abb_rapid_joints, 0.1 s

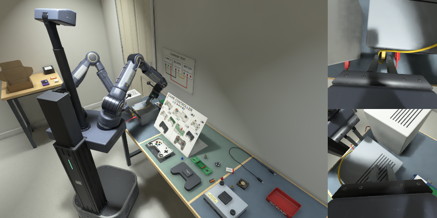R joints -3 52 -42 86 43 74 -146, 470 -259 130, -15 58 -80, 99 14 -8, 23. L joints -35 67 15 111 -106 31 104, 353 -143 59, 32 -24 -92, -60 -80 0, 23. Torso joints 587. Base. Camera -807 -844 980, 79 27 -56, 31 -95 -2
T_ROB_R: MoveAbsJ [-3.0,52.2,-41.6,85.5,42.6,74.4,-145.8], vmax, fine, tool0;
T_ROB_R: g_MoveTo 22.9;
T_ROB_L: MoveAbsJ [-34.9,66.6,15.2,110.8,-105.8,30.8,104.4], vmax, fine, tool0;
T_ROB_L: g_MoveTo 22.9;
Set_torso [587.0];
Set_base [0.0,0.0,0.0];

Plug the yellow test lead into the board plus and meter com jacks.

T_ROB_R: MoveAbsJ [-5.1,48.7,-42.4,85.9,40.5,76.5,-143.1], vmax, fine, tool0;
T_ROB_L: MoveAbsJ [-34.0,61.7,16.2,117.1,-107.0,31.5,106.7], vmax, fine, tool0;
